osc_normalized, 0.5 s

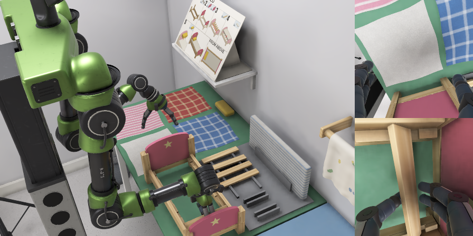R 367 -242 59, 0 -24 -97, 0 -97 24, 15, tips 0 -17 145, 12 15 147, -12 16 146. L 394 260 159, 0 0 -100, 90 -43 0, 126, tips 0 75 145, 12 -74 147, -12 -74 147. Base. Camera -46 -1121 1292, 28 74 -61, 91 -41 -8

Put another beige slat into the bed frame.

[0.000, 0.000, 0.000, 0.000, 0.000, 0.000, 0.59, 0.000, -0.017, 0.000, 0.000, 0.015, 0.000, 0.000, 0.018, 0.000, 0.000, 0.000, 0.000, 0.000, 0.000, 0.000, -1.00, 0.000, 0.000, 0.000, 0.000, 0.000, 0.000, 0.000, 0.000, 0.000, 0.000, 0.000, 0.000]
